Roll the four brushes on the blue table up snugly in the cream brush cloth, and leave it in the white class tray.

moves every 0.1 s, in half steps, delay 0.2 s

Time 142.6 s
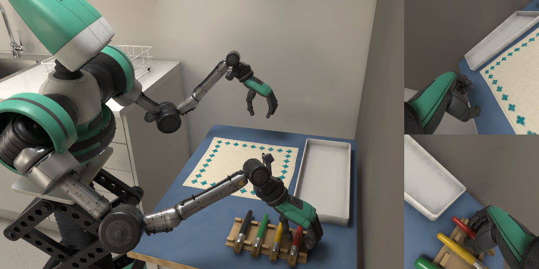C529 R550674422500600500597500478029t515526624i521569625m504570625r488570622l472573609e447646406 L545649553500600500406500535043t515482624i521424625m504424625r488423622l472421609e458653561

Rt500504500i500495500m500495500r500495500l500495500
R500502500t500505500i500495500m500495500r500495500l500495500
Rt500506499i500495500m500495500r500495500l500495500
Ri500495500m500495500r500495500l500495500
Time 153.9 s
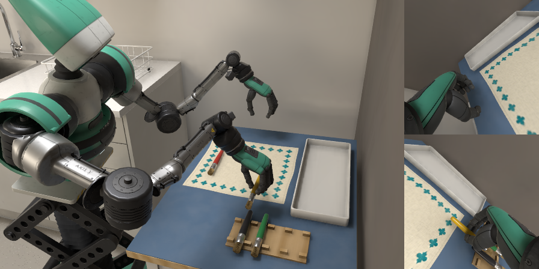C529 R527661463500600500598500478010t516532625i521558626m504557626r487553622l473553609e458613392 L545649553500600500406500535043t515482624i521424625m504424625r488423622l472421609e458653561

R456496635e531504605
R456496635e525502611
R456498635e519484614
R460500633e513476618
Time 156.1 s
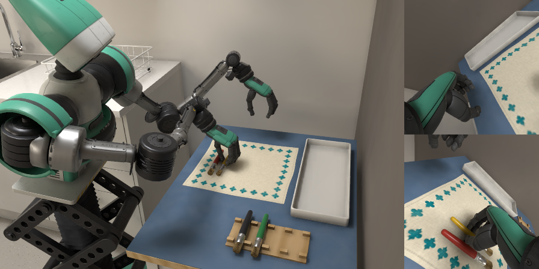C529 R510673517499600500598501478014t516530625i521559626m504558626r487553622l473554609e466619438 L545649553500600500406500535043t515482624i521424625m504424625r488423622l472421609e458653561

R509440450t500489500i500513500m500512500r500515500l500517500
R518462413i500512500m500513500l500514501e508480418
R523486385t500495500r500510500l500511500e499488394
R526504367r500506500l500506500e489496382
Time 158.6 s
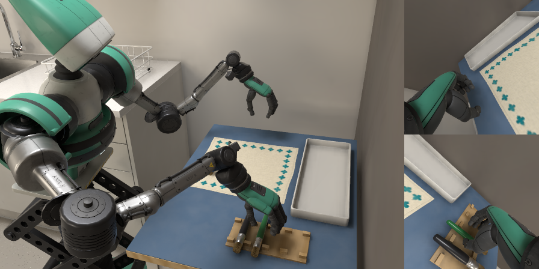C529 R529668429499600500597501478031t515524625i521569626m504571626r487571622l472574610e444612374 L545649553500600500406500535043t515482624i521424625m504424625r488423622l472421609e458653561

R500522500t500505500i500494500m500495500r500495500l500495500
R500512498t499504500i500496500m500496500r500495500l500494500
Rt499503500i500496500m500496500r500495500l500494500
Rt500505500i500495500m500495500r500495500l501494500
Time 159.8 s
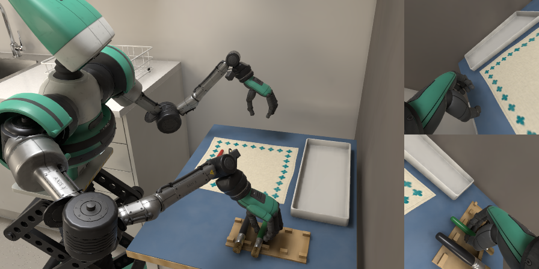C529 R529673429499600500597501478012t516532625i521560626m504559625r487556622l473557610e444614375 L545649553500600500406500535043t515482624i521424625m504424625r488423622l472421609e458653561

R490436566e531476523
R487454606e549490549
R484478632e560500568
R482494647r500498499e564506586
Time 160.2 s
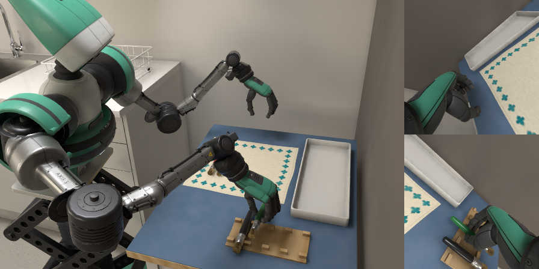C529 R528662437500600500597500478012t516532625i521560626m504559624r488555622l473557610e446610376 L545649553500600500406500535043t515482624i521424625m504424625r488423622l472421609e458653561

R482496647e563506596
R482494647500498500500e557506605
R480496647e549504611
R482494647e541502619
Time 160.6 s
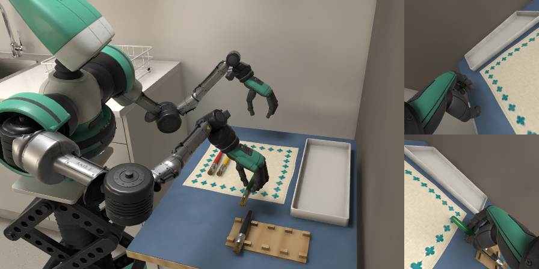C529 R525660466500600500597500478012t516532625i521560626m504559624r487555621l473557610e458611392 L545649553500600500406500535043t515482624i521424625m504424625r488423622l472421609e458653561

R482494647e531500625
R482496645e519500630
R482500637e507498626
R485526600e499508596
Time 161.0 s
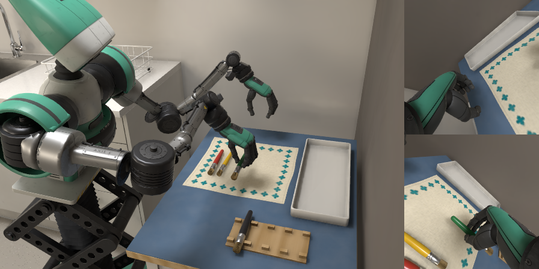C529 R521660495499600500598501478012t516532625i521560626m504559624r487555621l473557610e467611416 L545649553500600500406500535043t515482624i521424625m504424625r488423622l472421609e458653561

R490554560
R497564524
R500556506
R500544498
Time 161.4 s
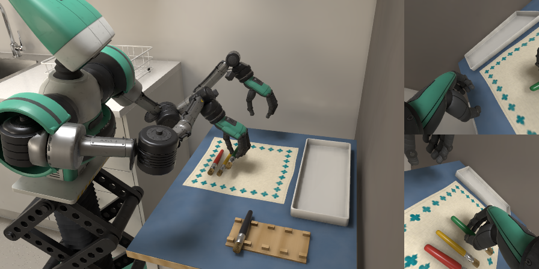C529 R518666514499600500598501478012t516532625i521560626m504559624r487555621l473557610e467613436 L545649553500600500406500535043t515482624i521424625m504424625r488423622l472421609e458653561

R500530498
R500516500
R500504500
hold
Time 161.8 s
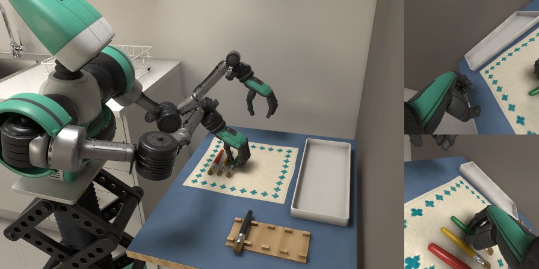C529 R518674514499600500598501478012t516532625i521560626m504559624r487555621l473557610e466618437 L545649553500600500406500535043t515482624i521424625m504424625r488423622l472421609e458653561

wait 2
Rt499510497i500493498m500499500r500499500
R502496498t500503499i500498499r500499500
R504494498t500499500i500501500m500501500r500501500l500501500
R504490498t500499500i500501500l500502500
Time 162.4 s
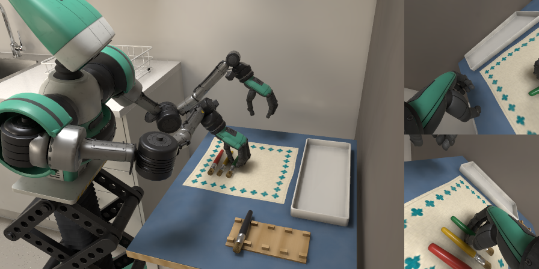C529 R518674514499600500598501478012t516532625i521560626m504559624r487555621l473557610e466618437 L545649553500600500406500535043t515482624i521424625m504424625r488423622l472421609e458653561

R502476500t500499500i500502500m500503500r500503500l500503500
R502460496t500498500i500502500m500503500r500503500l500503500
R499446472t500495500i500507500m500506500r500508500l500507500e509472470
R498444440t500491499i500511499m500511500r500513500l501511500
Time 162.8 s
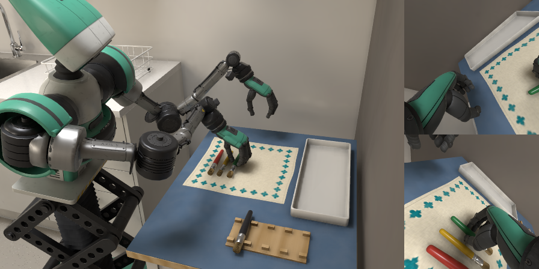C529 R519672514499600500598501478016t516530625i521562626m504560625r487556621l473558610e466617437 L545649553500600500406500535043t515482624i521424625m504424625r488423622l472421609e458653561

R499462402t499490499i500511499m500512500l500514500
R499490374m500508501r500510500l500512499
R498506360r500506500e481500370
R498506358t500499500r500504500e471496373
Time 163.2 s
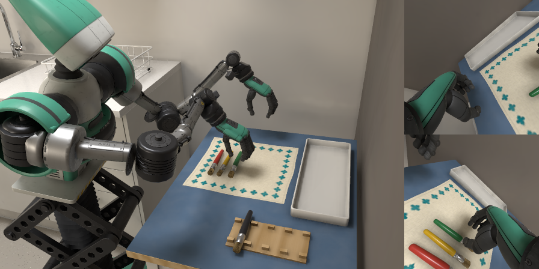C529 R519662503500600501598500479034t516523624i521571625m504571625r487568621l473570610e467613426 L545649553500600500406500535043t515482624i521424625m504424625r488423622l472421609e458653561

R498506360l500501500e461494379
R498506360e449496385
R498506358e439494392
R498506360e433492400
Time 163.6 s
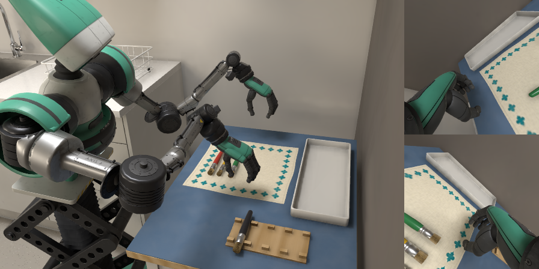C529 R519664475500600501598500479041t515519624i521575625m504574625r487574621l473577609e462613400 L545649553500600500406500535043t515482624i521424625m504424625r488423622l472421609e458653561

R498506366500502502500e432492412
R499504378e434490428
R499502406e447490447
R498502438
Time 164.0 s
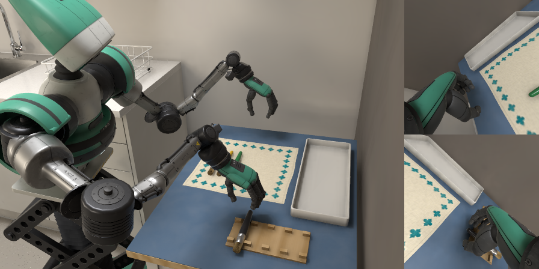C529 R519665447500600501598501478041t515519624i521575625m504574625r487574621l473577609e449611379 L545649553500600500406500535043t515482624i521424625m504424625r488423622l472421609e458653561

R499502472
hold
R500500500
hold
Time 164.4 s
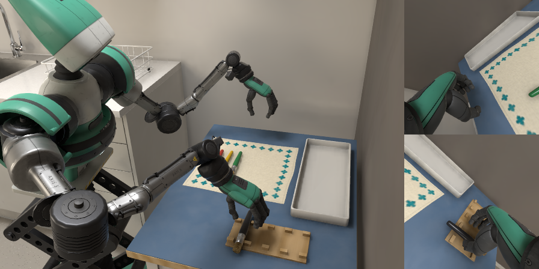C529 R519666433499600501598501478041t515519624i521575625m504574625r487574621l473577609e441610371 L545649553500600500406500535043t515482624i521424625m504424625r488423622l472421609e458653561

hold
R500510500t500505500i500496500m500495500r500495500l500494500
R500522500
R500530500i500496500m500495500r500495500
R500528500t500503500i500496500m500494500r500495500l500495500
